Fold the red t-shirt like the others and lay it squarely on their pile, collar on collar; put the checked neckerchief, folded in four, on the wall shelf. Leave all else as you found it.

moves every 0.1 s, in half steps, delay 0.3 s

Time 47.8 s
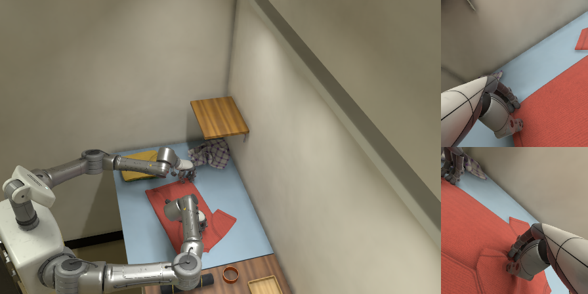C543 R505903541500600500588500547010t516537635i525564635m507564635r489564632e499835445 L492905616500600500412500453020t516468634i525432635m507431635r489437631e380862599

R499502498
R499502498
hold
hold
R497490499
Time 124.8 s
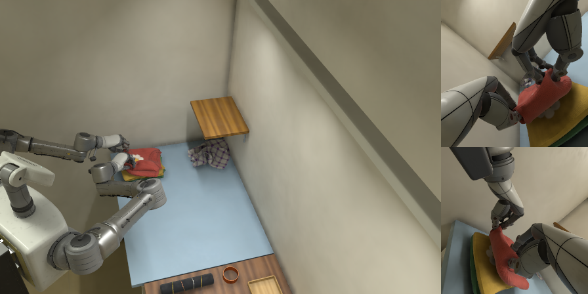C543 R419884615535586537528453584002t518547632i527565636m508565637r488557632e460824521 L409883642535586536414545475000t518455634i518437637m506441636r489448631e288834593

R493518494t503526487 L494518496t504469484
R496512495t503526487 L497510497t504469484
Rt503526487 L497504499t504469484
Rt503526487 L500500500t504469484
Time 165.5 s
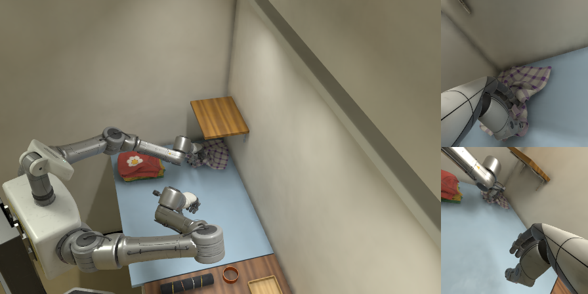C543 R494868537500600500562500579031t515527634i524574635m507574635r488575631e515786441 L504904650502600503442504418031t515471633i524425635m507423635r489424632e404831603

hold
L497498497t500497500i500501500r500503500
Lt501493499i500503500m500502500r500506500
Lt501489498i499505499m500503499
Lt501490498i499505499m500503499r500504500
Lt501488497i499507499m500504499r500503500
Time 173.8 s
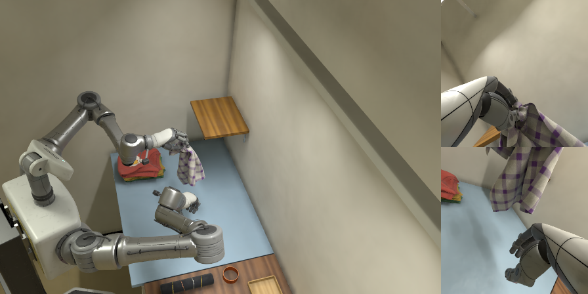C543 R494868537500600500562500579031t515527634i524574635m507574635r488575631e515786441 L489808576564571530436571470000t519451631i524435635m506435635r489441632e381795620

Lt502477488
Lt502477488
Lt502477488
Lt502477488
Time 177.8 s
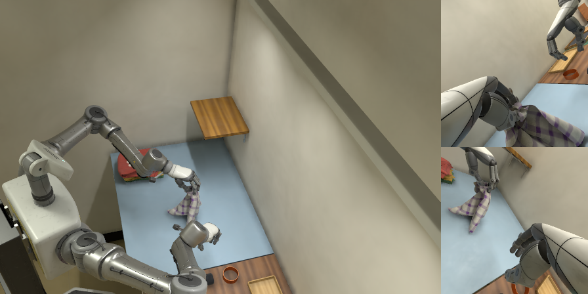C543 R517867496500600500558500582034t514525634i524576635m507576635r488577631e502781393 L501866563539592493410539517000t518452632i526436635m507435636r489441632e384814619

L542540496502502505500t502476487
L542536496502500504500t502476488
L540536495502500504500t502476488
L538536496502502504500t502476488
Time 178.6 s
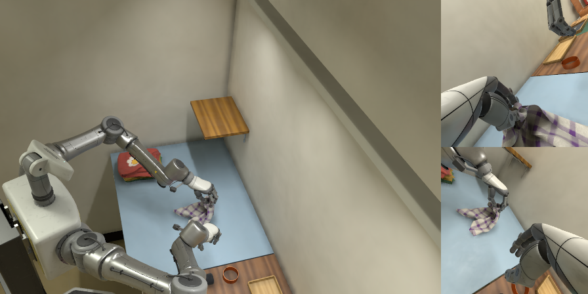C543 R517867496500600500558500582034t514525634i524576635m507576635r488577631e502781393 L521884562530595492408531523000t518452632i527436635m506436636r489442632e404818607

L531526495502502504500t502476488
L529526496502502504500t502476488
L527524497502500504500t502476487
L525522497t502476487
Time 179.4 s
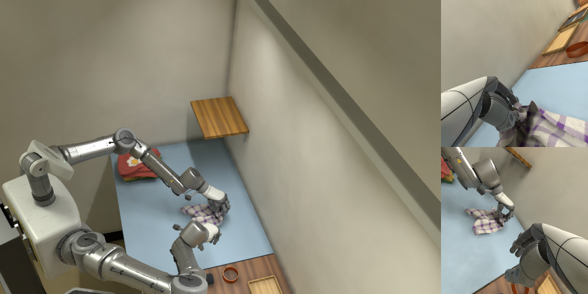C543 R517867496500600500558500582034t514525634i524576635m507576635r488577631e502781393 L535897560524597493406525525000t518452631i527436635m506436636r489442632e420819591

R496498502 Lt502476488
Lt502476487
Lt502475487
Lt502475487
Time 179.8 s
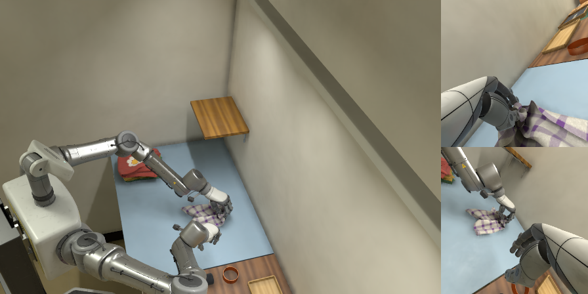C543 R517867496500600500558500582034t514525634i524576635m507576635r488577631e502781393 L537898560524597494406524525000t518452632i527436635m506436636r489442632e423819587

Lt502476487
R496498502 Lt502476487
Lt502476487
Lt502476487
Lt502476488
Lt502476488
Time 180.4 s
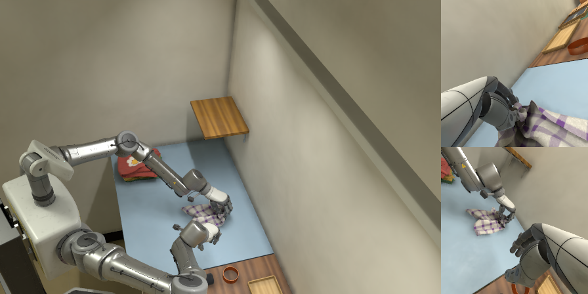C543 R517867497500600500558500582034t514525634i524576635m507576635r488577631e502781394 L537898560524597494406525525000t518452631i527436635m506436636r489442632e423819588

Lt502481491i496516494m500510496
Lt500495498i497509497m500505498r500497500
Lt498509502i498501499m500500499r500494500
L496496500t498512503i499499500m500499500r500494500
Lt498512503m501499500r500496500
Lt499507501
Lt499504500i500496500m500497500r500496500
hold
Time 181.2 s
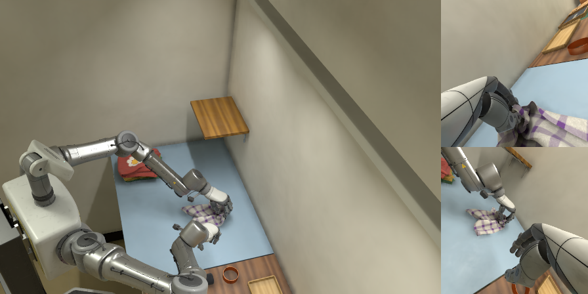C543 R517867497500600500558500582034t514525634i524576635m507576635r488577631e502781394 L537898560524597494406525525006t517459633i524437635m506436635r489437632e423819588

hold
hold
L496496500t500503500i500497500m500497500r500497500
hold
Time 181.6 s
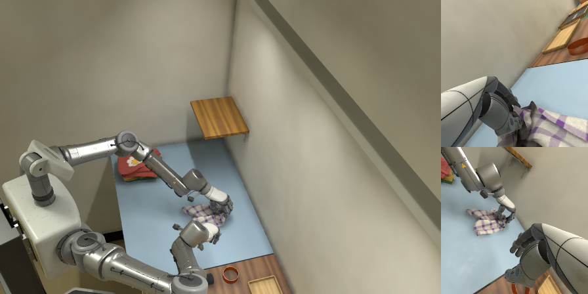C543 R517867497500600500558500582034t514525634i524576635m507576635r488577631e502781394 L537898560524597494406525525017t516466635i524433635m506433635r489433632e423819588

hold
Lt500500499
Lt500503500i500497500m500496500r500497500
L497496499
hold
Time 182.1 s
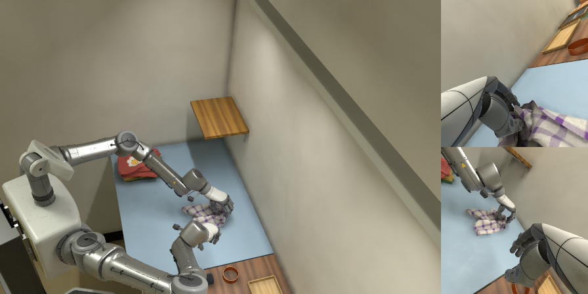C543 R517867497500600500558500582034t514525634i524576635m507576635r488577631e502781394 L537898560524597494406525525024t515470634i524429635m506430635r489429632e423819588

hold
Lt499503500i500497500m500497500r500496500
hold
hold
Lm500501500r500500499
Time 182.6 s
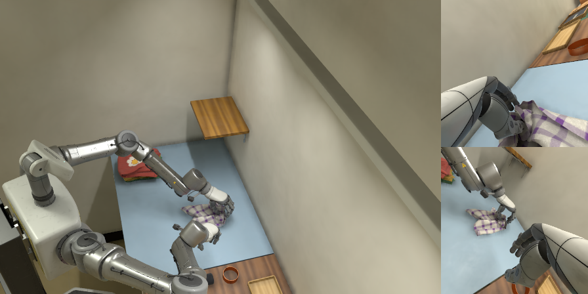C543 R517867497500600500558500582034t514525634i524576635m507576635r488577631e502781394 L537898560524597494406525525030t515472634i524426635m506426635r489426632e423819588

L496496500t499503500i500497500m500497500r500498500
Lt499504500r500497500
Li500497500
hold
hold
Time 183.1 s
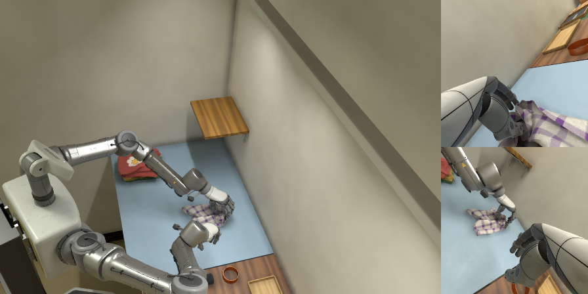C543 R517867497500600500558500582034t514525634i524576635m507576635r488577631e502781394 L537897560524597494406525525039t514477634i525422635m506422635r489421631e423819588

hold
L496488500
L496476500
L496466500
L496464500
L496462500
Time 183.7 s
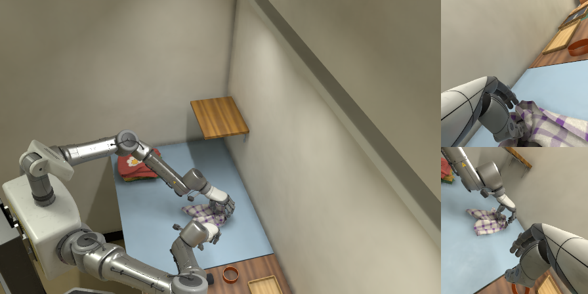C543 R517867497499600500558500582034t514525634i524576635m507576635r488577631e502781394 L537897560524597494406525525042t514478634i525420635m506421635r489420631e423818588

L496458502
L495460502
L495460502
L493462503501498502500
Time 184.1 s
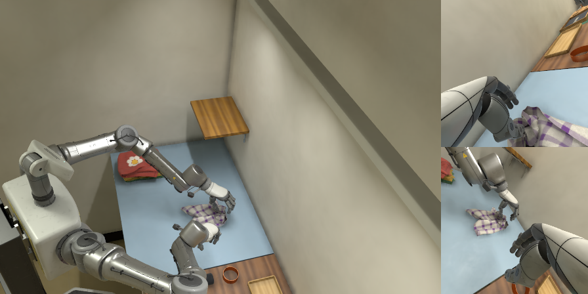C543 R517867497500600500558500582034t514525634i524576635m507576635r488577631e502781394 L537889560524597494406525525042t514478634i525420635m506420635r489420631e423812589

L492464506499496503500
L480466513500492504500e496452502
L461470526501486508500
L441470540502484510500
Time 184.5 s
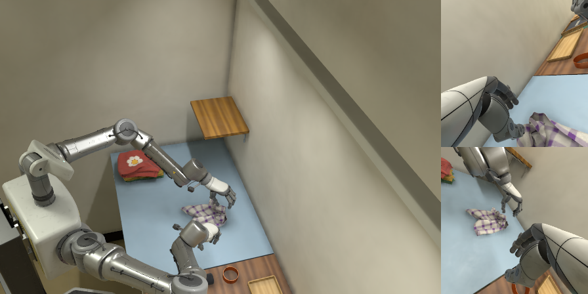C543 R517867497500600500558500582034t514525634i524576635m507576635r488577631e502781394 L537880561523597494406524524042t514478634i525420635m506420635r489420631e422801591

L424472550500484511500
L411474555500482511500
L405480556500482511500
L408486550500484511500e444456536
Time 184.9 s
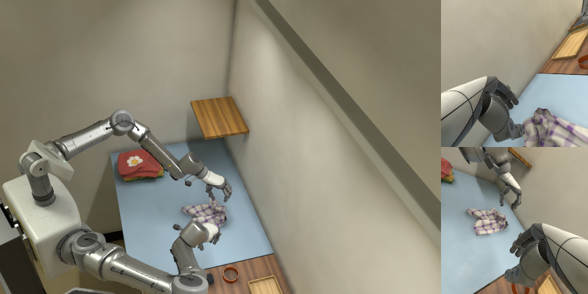C543 R517867497499600500558500582034t514525634i524576635m507576635r488577631e502781394 L530875566519598497403520516042t514478634i525420635m506420635r489420631e418794595

L417492544500486511500t500499500i500501500m500501500r500501500
L424496536500488511500
L429498532500490509500t500498500
L430500529500492509500i500501500r500501500
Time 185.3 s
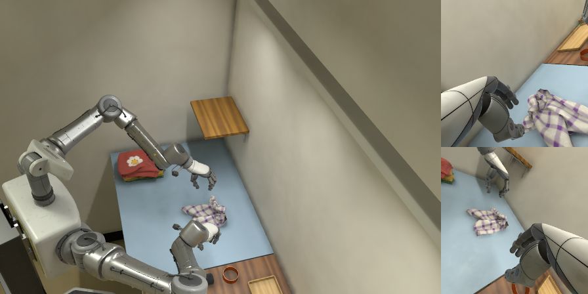C543 R517867497499600500558500582034t514525634i524576635m507576635r488577631e502781394 L509870579513599499401513502042t514478634i525420635m506420635r489420631e400784608

L431502527500494509500m500501500r500501500
L437502521501494506500i500501500
L441502520501494506500t500499500m500501500r500501500
L445502518499496507500i500501500e469484509
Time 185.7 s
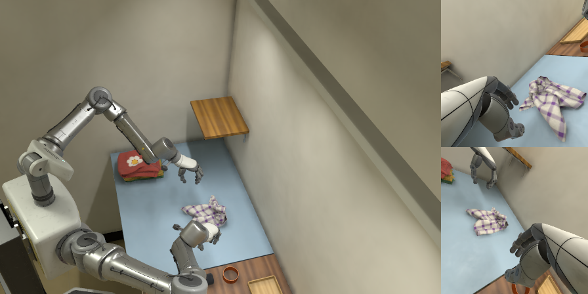C543 R517867497499600500558500582034t514525634i524576635m507576635r488577631e502781394 L495870585508600500400508495039t514477634i525421635m506421635r489421631e392781612

L449502514499496507500m500501500r500501500e476480504
L454504510500496504500
L460502509500496504500i500501500
L475502507
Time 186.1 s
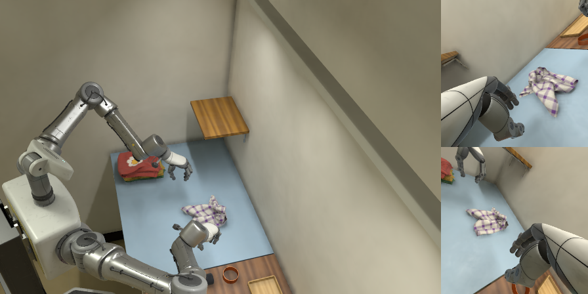C543 R517867497499600500558500582034t514525634i524576635m507576635r488577631e502781394 L482871590503600500400503491037t514476634i524422635m506422635r489422631e381777616

L488500503
hold
hold
R495506518499494498500 L508504490
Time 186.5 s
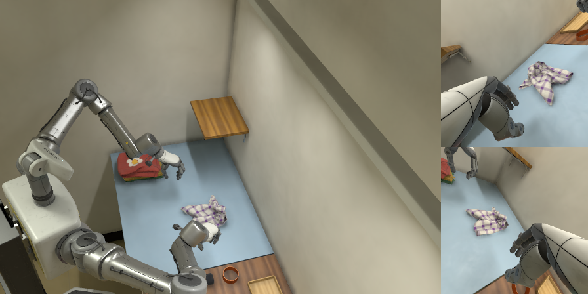C543 R517867497500600500558500582034t514525634i524576635m507576635r488577631e502781394 L475871591501600500401501488036t514476634i524423635m506423635r489423631e377777617

R490514537499490498500 L517508479500502500500t500499500m500501500r500501500
R489522549500488500500 L523514474500504500500
R487524554500486500500 L524516472500504500500i500501500
R486526557500484500500 L527518468500504500500t500499500
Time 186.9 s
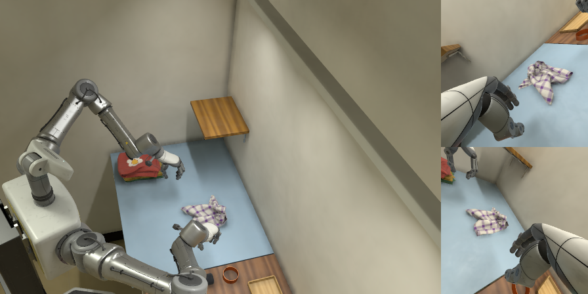C543 R516868499500600500556500583034t514525634i524576635m507576635r488577631e505782398 L476872590500600500401500489036t514476634i524424635m506423635r489423631e380778617

R483528560502484499500 L527518468499506498500r500501500
R483530560502482499500 L527520468499506498500e543518483
R485532559502482499500 L528524470502506499500t500499500i500501500m500501500e543520483
R486534557502480499500 L527526468502508499500e541528484
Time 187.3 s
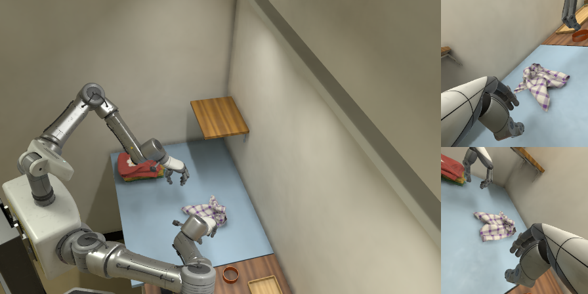C543 R514873509500600499548501588034t514525634i524576635m507576635r488577631e509785406 L482876585500600500400500491035t514475634i524424635m506424635r489423631e386780615

R487534554500480500500 L525526469499508498500t500499500m500501500r500501500
R487534550500480500500e515518557 L524526472499506498500
R489532544502480499500e511518554 L521528478500506500500t500499500m500501500
R490532535502478499500 L516530482500506500500i500501500
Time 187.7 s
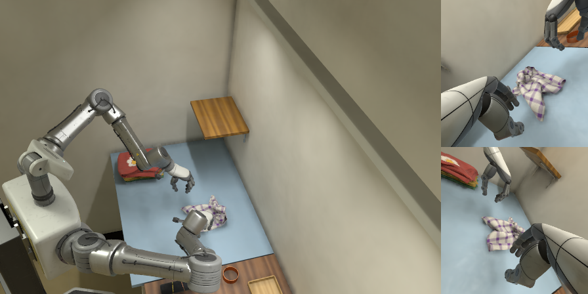C543 R512880522500600500535500594034t514525634i524576635m507576635r488577631e514790419 L488881578500600500400500496033t514474635i524425635m506425635r489424631e394785612

R493534527502478499500 L514530483499508498500t500499500
R494534520502482499500 L510528487499506498500
R495532513500486500500 L506528493499504498500
R496530506500492500500 L503528497
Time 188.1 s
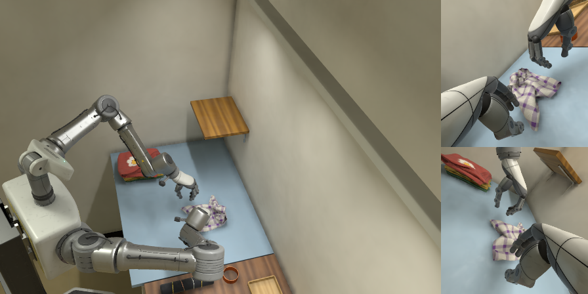C543 R509889533500600500518500598034t514525634i524576635m507576635r488577631e516795432 L494888573499600500400499502031t515473635i524426635m506426635r489425631e402792609

R495528504 L499530498500502500500
R496526502 L499528498
R498526501 L499528498
R496524502 L499526498
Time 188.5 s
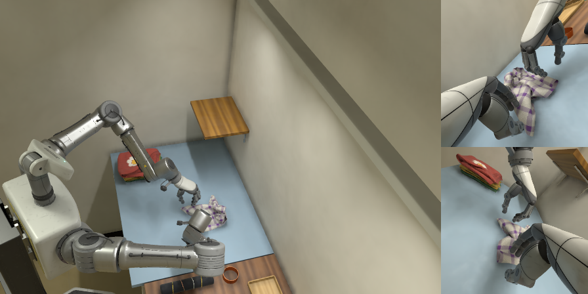C543 R509896535500600500509500600034t514525634i524576635m507576635r488577631e517798435 L496894571500600499400500505031t515473635i524426635m506426635r489425631e403797609

R496520502 L499524498
R498516501 L500520500
R497514499 L497516499
R497508499 L497508499
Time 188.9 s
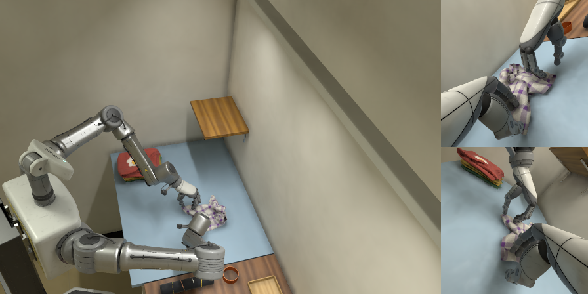C543 R509902536500600500509500600034t514525634i524576635m507576635r488577631e517805436 L496901571500600500400500506031t515473635i524426635m506426635r489425631e404804608

hold
Rm500501501
Ri501501500
hold
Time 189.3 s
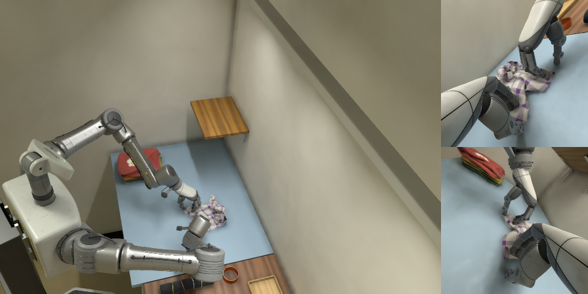C543 R509905536500600500509500600034t514525634i524576635m507576635r488577631e517807436 L496904571500600500400500506031t515473635i524426635m506426635r489425631e404807608

Ri500501500
Rt500502500i499500500m499500500r500497500 Lt500498500i500502500m500502500r500502500
R498502501t501507499i499497500m500499500r500494500 L496500502t501493499r500506500
R498504501t500502500i500499500r500499500 L496502500t501484496i500507499m500504499
R498504501t500502500i500496500m500497500r500498500 Lt502475492i499512497m500507498r500505500e503498497
Rt500506499m500499500r500498500 Lt502479493i499512497m500507498r500503500
Rt501516496i500492498m500497499r500496500 Lt500490497i499506498r500503500
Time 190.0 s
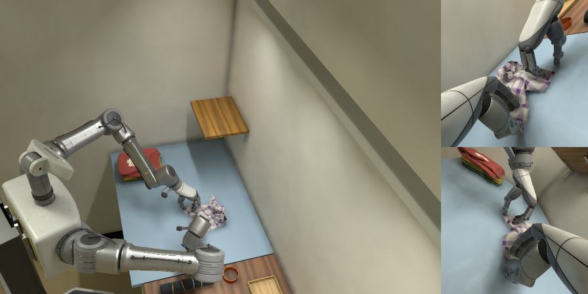C543 R509905536500600500509500600032t515527634i524576635m506576635r488574631e517808436 L496904571500600500400500505027t515471634i524428635m506427635r489427631e404807608

Rt500499500i500499500m500499500r501500500 Lt498501501i500501500m500502500r500503500
Rt499500500i500499500r500499500 Lt498503502r500503500
Rt499504499i500497500m500498500r500497500 Lt498505502i501500501m500500501
R498502501t499497501i500501501m500499501r500499500 L496498500t498505502i501499501r500502500
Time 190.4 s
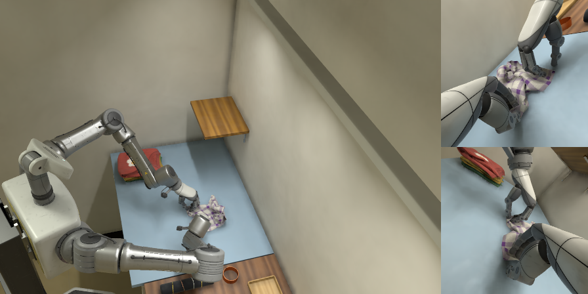C543 R509905536500600500509499600021t516535633i524572635m506573635r488571631e517808436 L496905571500600500400500505000t519451629i524437633m506434633r489433631e404807608

Rt499499501m500501501r500498500 Lt498505502r500502500
Rt500505499i500497500m500499500r500498500 Lt499504502i500498501r500502500
Rt500499501i501500501m500499501r500499500 Lt499503501
Rt500499501i500502501m500501501r500498500 Lt499503501r500499500
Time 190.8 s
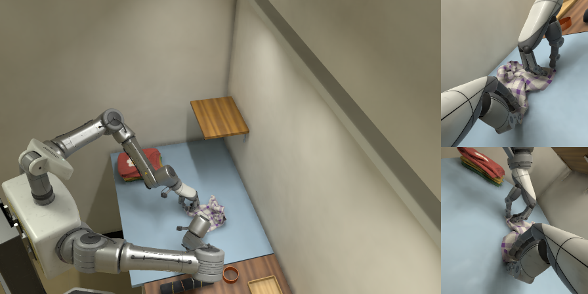C543 R509905536500600500509500600015t517538633i524568634m506571634r488569631e517808436 L496905571500600500400500505005t518456632i524436634m506434634r489436631e404807608

Rt500503499i500499500m500499500r500497500 Lt499504501m500500501r500497500
Rt500498500i500500501m500498500r501500500 Lt499504501r500496500
R496502502t500499501m500499501r500499500 Lt500501500i500501500r500499500
Ri500498500m500496500 Lt500498500i501500500r500502500
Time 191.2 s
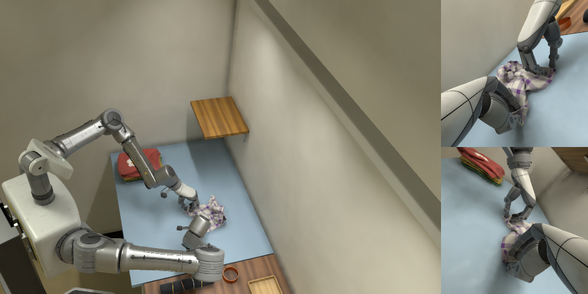C543 R509905536500600500509500600016t516536634i525567635m506570635r489568631e517808437 L496905571500600500400500505010t517461633i524435635m506434635r489438631e404807608

Rt500504499m500499500r500496500 L496500502t501493498i500502499m500501499r500505500
R497504499t501512496i500494498m500497499r500495500 Lt501490497i499504499m500502499
Rt500500499i500500501m500499501r500501500 Lt501492497i499504499m500502499
Rt499496501m500499501r500502500 L497498499t500495499
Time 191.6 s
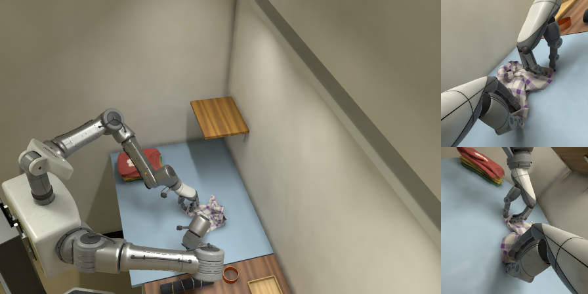C543 R509905537500600500509500600015t516535635i524566635m506567635r489567631e517808437 L496905571500600500400500505012t516463634i525435635m506434635r489435631e404807608

Rt499498501i500502501m500501501r499500500 Lt500495498i500503499m500502499
Rt501510497i500497498m500499499r500496500 Lt500489496i499506498m500504499
R498504501t502520494i499492497m500496498r500495500 Lt501488495i499507497
Rt499496501i500502501m500501501r501500500 Lt500489496
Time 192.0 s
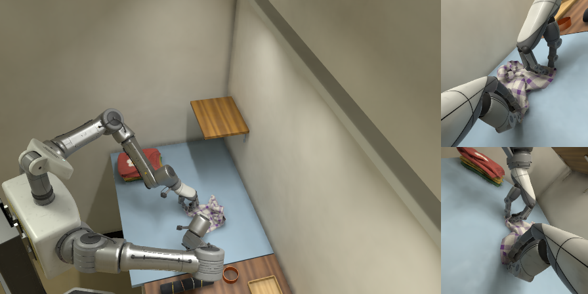C543 R509905537500600500509500600010t516537634i524563635m506565635r489566631e517808437 L495905571500600500400500505001t518454632i524439634m506436634r489439631e404807608

Rt499499501i500500501m500500501r500499500 L496498500t500490496i499507498m500503499r500501500
Rt500507498i500496499m500498500r500498500 Lt500491497i499506498
R497502499t501512496i500495498m500497499 Lt500492497
Rt501512496i499494498m500496499r500497500 Lt500490496i499507498
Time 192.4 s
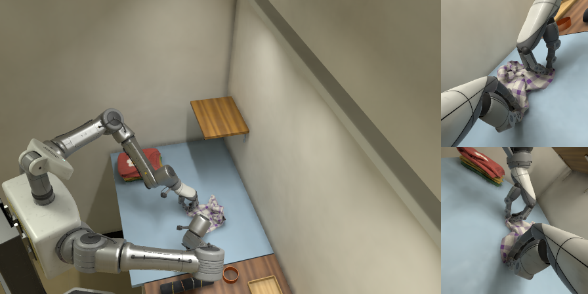C543 R509905537500600500509500600001t518545632i524561634m506563634r489561631e517808437 L495905571500600500400500505000t518453631i524438634m506437634r489439631e404807608

Rt501513495i499493498 Lt501485493i499510496m500504498
Rt501516493i498491497m500495498 Lt501481491i499513495m500506497
R498502501t503525488i498485494m500493497r500499500 Lt502477489i498515494m500507497r500501500
Rt503527487m499492497 Lt502476488
Rt503527487 L496500500t502476488i498516493m499507497
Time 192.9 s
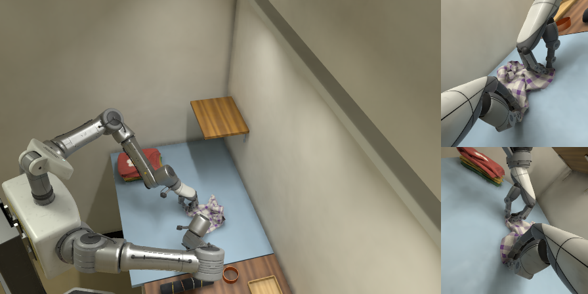C543 R509905537500600500509500600000t518545633i524560634m506561634r489558631e517808437 L495905571500600500400500505000t518453632i524438634m507438634r489440631e403807608

R496502502t503527486i497485493r500499500 Lt502476488i498517493m499508497
Rt503528486i497484493m500491496 Lt502476488
Rt503528486r500499500 L498498501t502475488
R497502499t503528486 Lt502475488r500501500
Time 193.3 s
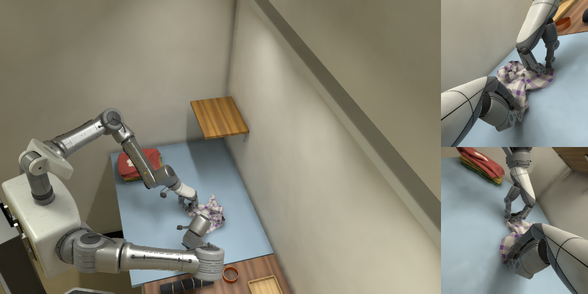C543 R509905537500600500509500600000t518545633i525559634m506561634r489558631e517808437 L495905571500600500400500506000t518452632i524438635m507438634r489441631e403807608

Rt503528486r500499500 Lt502475488i498518493
Rt503527486 Lt503475487
Rt503527486 Lt503475487m500508497
Rt503527486 Lt503475487i499519492r500501500
Rt503527486 Lt503475487
Rt503527486 Lt503474487m499509496
Rt503527486 Lt503474487
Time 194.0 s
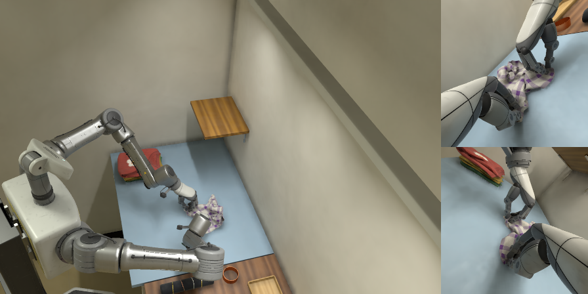C543 R509905537500600500509500600000t518546632i526559634m506560634r489556631e517808438 L495905571500600500400500505000t518452632i523437635m507439634r489442631e403807608

Rt503527486 Lt503474487
Rt503527486 Lt503474487
Rt503527486 Lt503474487
R497500499t503527486 L497498499t503474486
R499492498t503527486 L500490500t503474486
R501482497t503527486 L501478502t503474486
R501470497t503526487m500494498 L502470504t503474487
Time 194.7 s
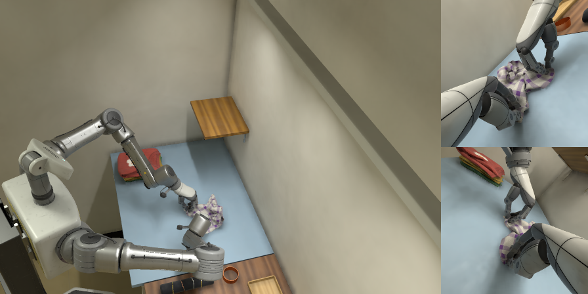C543 R509905537500600500509500600000t518546632i526559634m506560634r489556631e517808438 L495905571500600500400500505000t518452632i526438635m506438635r489443631e403807608

R502466499t503526487r500499500 L503466503t503474487
R504462500t503526487i495483493 L503462503t503474487
R505460498t503526487 L503460503t503474486
R507456497t503527487m500494497 L504456505t503474486
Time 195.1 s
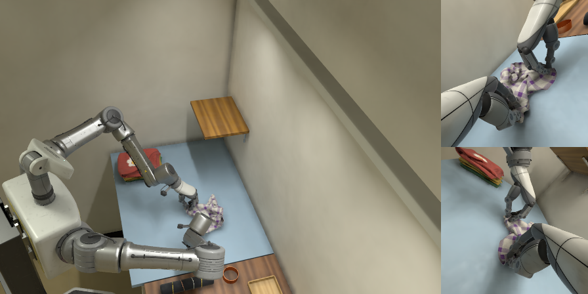C543 R510902537500600500509500600000t518547632i527559634m506557633r489556631e517805437 L496901571500600500400500505000t518452632i526438635m506438635r489443631e403804609

R508452499t503527486i495482492r500499500 L506452504t503474486
R509448500502500499500t503527486 L506450504501500497500t503474486
R511446500504502500500t503527486m499493497 L507448506502498495500t503474486e498464496
R510446498506502499500t503526486i499480491 L507444506501498493500t503474486e495464498
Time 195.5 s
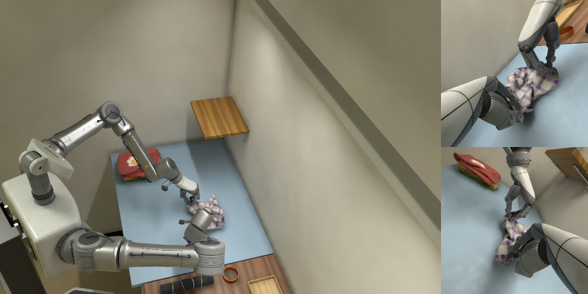C543 R511894537500600500509500600000t518548632i526559635m506557634r489555631e517797436 L497893572500600499400500505000t518452632i526438635m506438635r489443631e403796608

R513442499508504499500t503526486 L507442506499498492500t503474486
R513440499508504499500t503526486 L509440505499496492500t503474486
R515438500508504499500t503526486 L509440505500496491500t503474486
R515438500508504499500t503526486e491464484 L509438505500498491500t503474486
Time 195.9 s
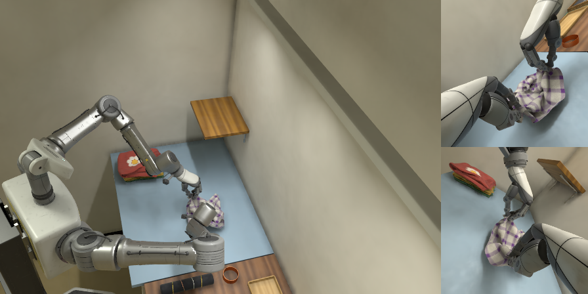C543 R515881537501600504511496599000t518548632i519562636m505555633r489554631e515787432 L499880573504600500400504505000t518452632i526438635m506438635r489443631e401786608

R517438499510504498500t503526486e490464487 L510436507500498491500t503474486
R517436499510504498500t503526486e489466485 L511434504500496489500t503474486
R518434501508504499500t503526486e490468487 L511436504500496489500t503474486
R521434502508504499500t503526486e489468490 L511436506500498491500t503474486
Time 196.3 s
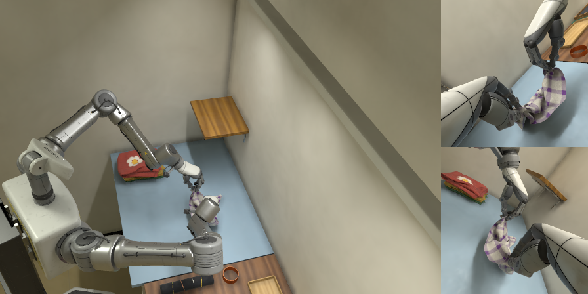C543 R518870537502600509513490599000t518549632i518562635m505555633r489554631e514782428 L502869574510600500400510502000t518452632i527438635m506438635r489443631e399782609

R521436502508504499500t503526486e489468494 L511436506500498491500t503474486
R520438500508504499500t503526486e488468492 L510438507500496491500t503474486i495519492
R521436502508504499500t503526486e488468492 L511438504500496491500t503474486
R521438502507504497500t503526486e488468497 L511440504499498492500t503475487
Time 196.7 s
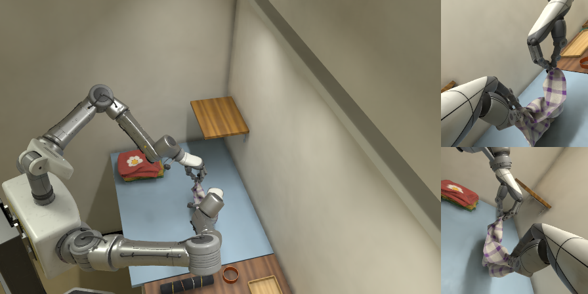C543 R523854537503598517516483597000t518549632i518562635m505555633r489554631e511772423 L505854576517598501402517500000t518452632i527437635m506438635r489443631e395774609

R521442502507504497500t503526486e487468501 L511440506499498492500t502475487
R519444503508502499500t503526486 L510444507500498491500t502475487
R516446502508502499500t503526486 L509446505501498493500t502475487
R514450502505504498500t503526486 L508450503499498494500t502475487
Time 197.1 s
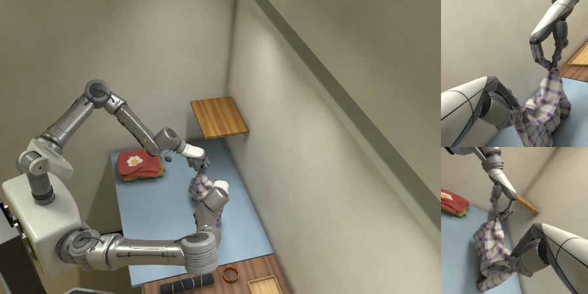C543 R528841538505597523519477595000t518549632i518562635m505555633r489554631e508766420 L509841577523597500403523498000t519451632i524436636m506440634r489443631e393768608

R516454502505504498500t503526486 L509452500499498494500t502476487e501478488
R514456502t503526486 L507460501499498494500t502476487e500482491
R512464501504502498500t503526486 L505466502500498496500t502476487
R503476503t503526486 L502478504501498497500t502476487
